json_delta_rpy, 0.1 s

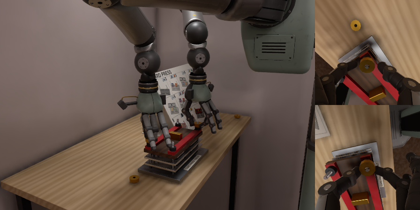R 293 36 919, 0 0 -100, -99 16 0, 20, tips 0 -20 144, 23 78 145, 0 18 145, -23 77 145. L 376 228 922, -1 0 -100, 75 -66 -1, 38, tips 0 28 145, 23 -102 129, 0 -27 146, -23 -103 129. Base. Camera -41 919 1250, 47 -84 -27, -87 -48 -2

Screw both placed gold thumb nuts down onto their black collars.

{"right": {"grip": 0.04}}
